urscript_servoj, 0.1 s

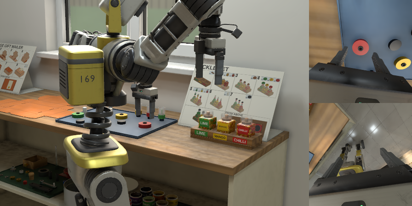R joints -18 130 48 131 -47 81 -119, 279 -197 1180, 0 0 -100, 0 -100 0, 110. L joints 83 93 -105 119 -101 70 53, 304 411 914, 1 0 -100, -42 91 0, 72. Torso joints 476. Base. Camera -405 -1454 1427, 37 90 -23, 93 -37 1
servoj([-0.3144, 2.2723, 0.8339, 2.2852, -0.8125, 1.4152, -2.0810]) # right
rq_move(0) # right
servoj([1.4427, 1.6145, -1.8327, 2.0717, -1.7622, 1.2225, 0.9232]) # left
rq_move(89) # left
set_torso([0.476])
set_base([0.000, 0.000, 0.0000])

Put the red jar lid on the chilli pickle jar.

servoj([1.3845, 1.5747, -1.8726, 2.0339, -1.8047, 1.1321, 0.9447]) # left
